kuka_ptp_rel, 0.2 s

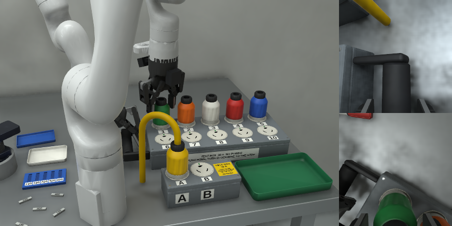R joints -14 19 -29 129 10 33 55, 353 -259 123, 2 7 -100, 97 -23 0, 64. L joints 58 45 -14 109 -44 -4 117, 250 -221 39, 8 -49 -87, -65 63 -42, 52. Camera -339 -800 557, 71 53 -46, 60 -80 0

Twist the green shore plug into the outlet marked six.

L: PTP_REL {A1 -0.08, A2 0.04, A3 -0.01, A4 -0.08, A5 0.21, A6 0.15, A7 0.10}
L: GRIP(11.9)
